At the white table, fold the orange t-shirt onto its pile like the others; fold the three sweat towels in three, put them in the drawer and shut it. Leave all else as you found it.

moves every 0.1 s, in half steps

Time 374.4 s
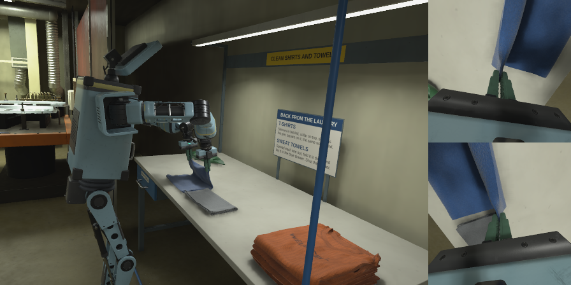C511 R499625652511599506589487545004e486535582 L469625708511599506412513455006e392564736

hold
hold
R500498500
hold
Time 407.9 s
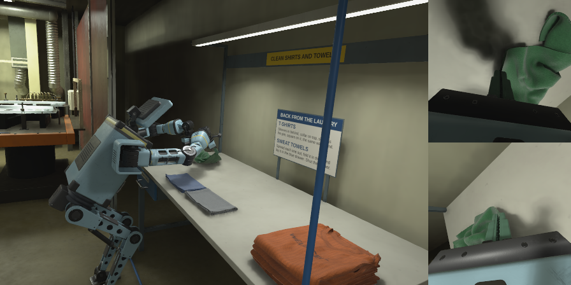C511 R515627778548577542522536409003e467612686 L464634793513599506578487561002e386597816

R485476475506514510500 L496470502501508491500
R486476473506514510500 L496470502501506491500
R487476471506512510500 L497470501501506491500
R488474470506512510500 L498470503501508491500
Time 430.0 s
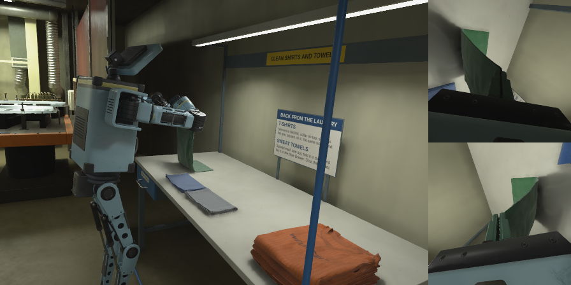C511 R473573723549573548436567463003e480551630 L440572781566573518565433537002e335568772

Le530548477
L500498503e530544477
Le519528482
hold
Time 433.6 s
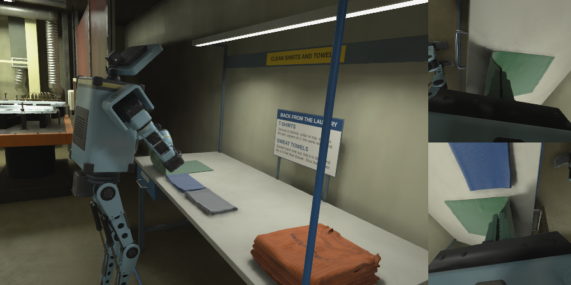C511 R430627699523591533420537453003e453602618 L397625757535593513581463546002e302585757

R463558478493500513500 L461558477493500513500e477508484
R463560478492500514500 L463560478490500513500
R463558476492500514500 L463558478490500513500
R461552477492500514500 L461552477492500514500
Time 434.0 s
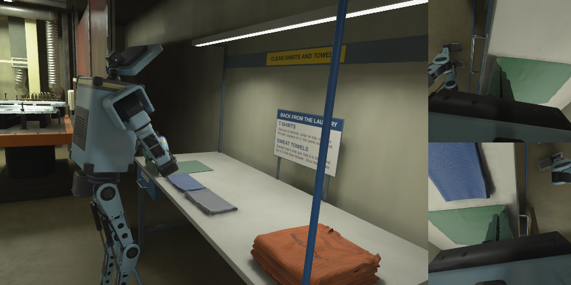C511 R422639694513595528416526452003e447608613 L388638752526596507584474548002e297586754

R460542476493500513500 L458542474492500514500
R455530474493500513500 L455528474492500514500
R454520473490500513500 L453520474492500514500
R454514473490500513500 L451514473492500514500
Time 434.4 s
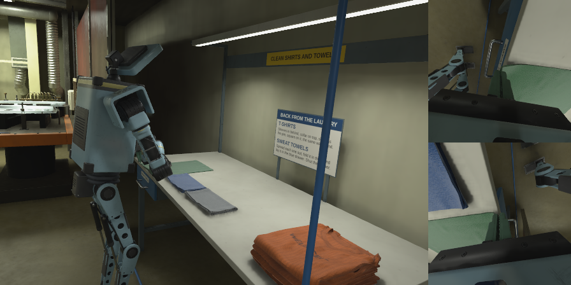C511 R413645689504597522414515451003e440612609 L379644747516599501586486549002e293585753

R454510473492500514500 L453512472492500514500
R455506474493500513500 L457508473493500513500
R463504478493500510500 L463504478493500510500
R478502488 L478502488
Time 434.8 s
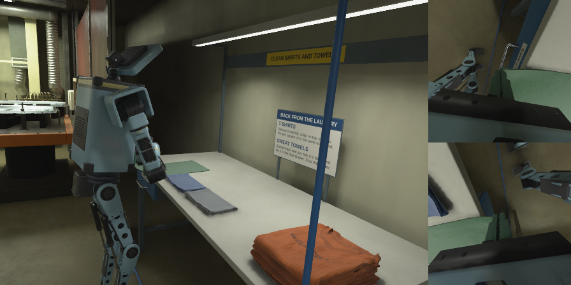C511 R404647684496598517413505450003e434615606 L370645742508600496587495550002e290581753

hold
hold
hold
hold
hold
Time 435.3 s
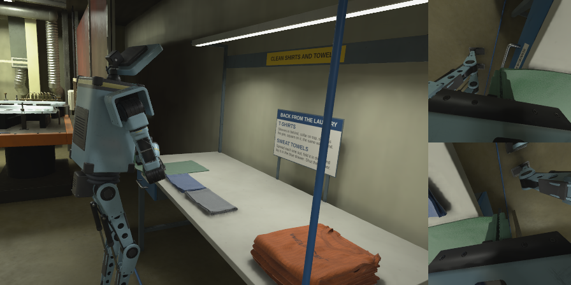C511 R404647684496598517413505450003e433616606 L370645741508600496587495550002e289581753

R488500492497500506500 L489500495497500506500
R477500486496500510500 L477498489495500511500e497500497
R477498489493500513500e479508496 L476496488493500513500
R484492493493500513500e483506503 L484494491493500513500
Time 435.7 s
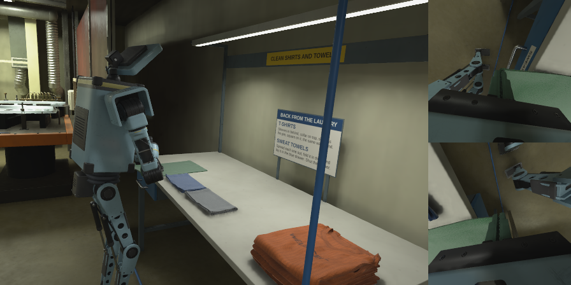C511 R400646681488598514413497450003e430616605 L366645739501600492587503550002e289581753

R497482500493500510500e493502510 L497484500495500511500
R513466510496500507500 L512468511496500507500
R524456515496500504500 L523456516497500506500
R530450518496500504500 L529450519497500506500
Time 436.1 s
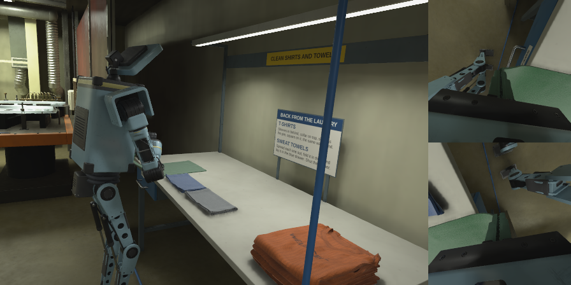C511 R402640683484598511414491450003e430616609 L368639741496599490586508550002e293582755

R536450523497500506500 L536450523497500506500
R540456524 L539458526497500506500e550504523
R543460527497500503500 L543462527497500506500e553490531
R547462528497500503500e536474537 L546464530497498506500e556480537
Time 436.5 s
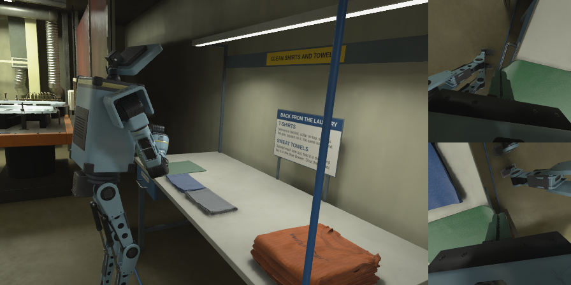C511 R412629689480598509414487451003e434612617 L378628747492599488586513549002e304582760

R550470531497500506500e541472533 L549472533e556476534
R555480532e539472529 L550480534499500504500e556476531
R553488534499500504500e546466524 L553490534497500506500e559478525
R553498534496500504500e547466520 L555498535496500504500e560482521
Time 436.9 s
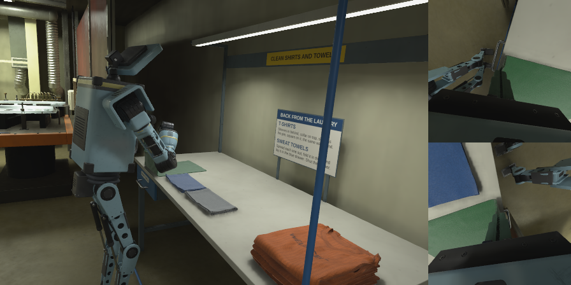C511 R423625696477597507415483451003e444606623 L389624754488598485585517549002e317577767

R558502535497500506500 L558502538496500504500e563488515
R559504537497500506500 L558506535497500506500e563488512
R558504535499500504500 L556506537499500504500e565492507
R556506534497500503500 L556506537499500504500e565496501
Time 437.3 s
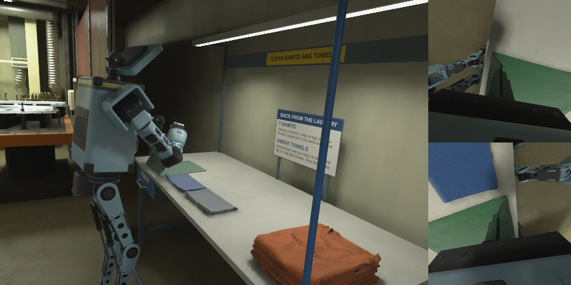C511 R436626704473596505415479451003e450600628 L402625762485597483585522548002e331575769

R552510533497500506500 L552510533496500507500e565490501
R549514530496500507500 L550516531496500507500e566486500
R547524528495500509500 L549524530496500507500
R545532526495500509500 L545532528497500509500
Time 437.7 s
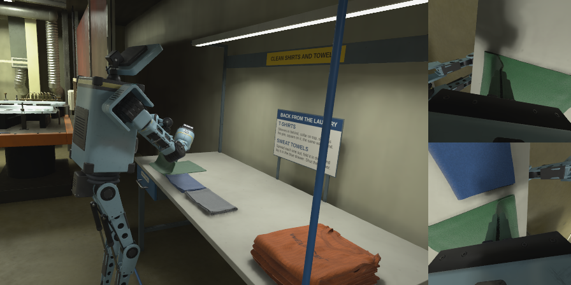C511 R446630710467594501417472452003e453594634 L413629768479596480583528547002e345573768

R540536524496500507500 L542536526497500509500
R539538523496500507500 L539538523497500509500
R535538522496500507500 L535538522496500507500
R530536518497500506500 L530536520497500506500
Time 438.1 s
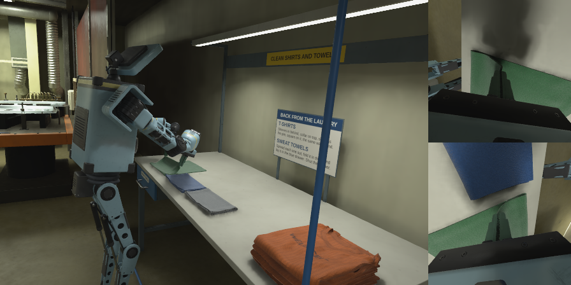C511 R454638715462592498419465453003e453588641 L421637772473593476581535546002e360574763

R526536516496500504500 L527536518497500506500
R524536515496500504500 L525536518497500506500
R522534512497500503500 L522536515499500504500
R519532509497500503500 L519530512500500503500
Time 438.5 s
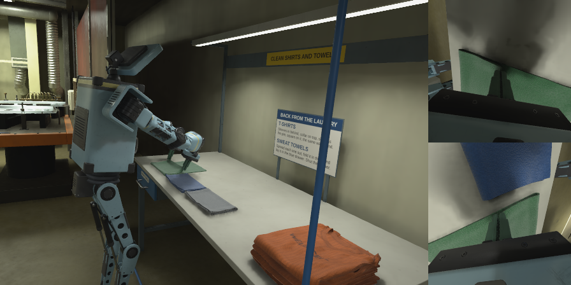C511 R459646717458591496420461454003e451580650 L426644775470592474580539546002e375572755

R510520504 L509518508500500503500
hold
L499502501
hold
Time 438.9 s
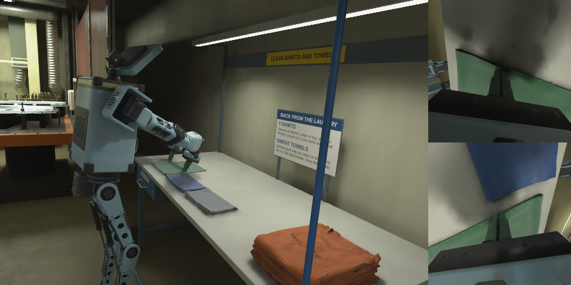C511 R460647718458591496420461454003e449576655 L427646776470592475580539546002e381571751

hold
hold
R500500500500500500512 L500500500500500500513
hold
hold
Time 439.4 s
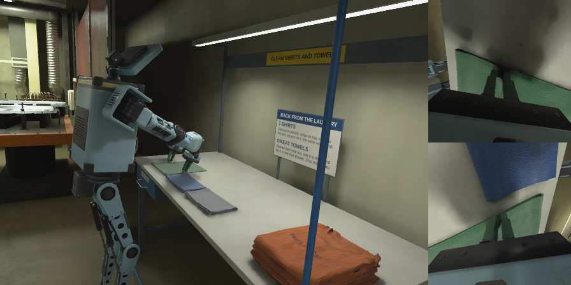C511 R460647718458591496420461454015e449576654 L427646776470592475580539546015e381571751

hold
R501500501500500500509 L500500500500500500509
L500498500
R506492503503500497503 L504494504501500499503
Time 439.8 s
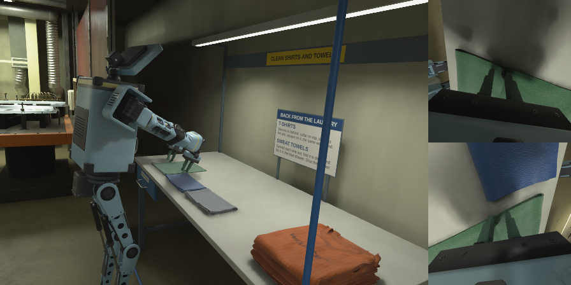C511 R460647718458591496420461454024e449575655 L427646776470592475580539546024e381571751

R513482507505500491500 L513484507505500491500
R519476509507500487504 L519476509508500486504
R519474512508500483500 L517474511511500483500
R516476515511500480504 L517474511511500480504
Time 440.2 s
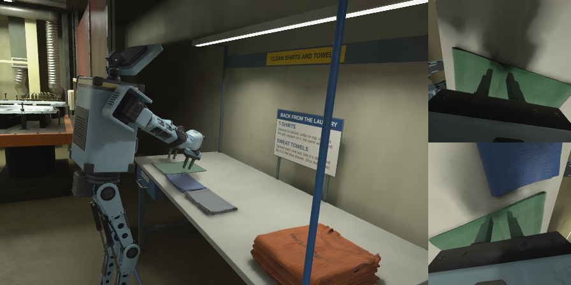C511 R464642720466594500417470452031e452579650 L430642778478595480583529548031e374571757

R516478518511500477500 L519476512512500478500
R516478521509500476503 L522476512512500478503
R516478524508500477500 L522478512514500480500
R518480522508500477500 L522480512515500481500
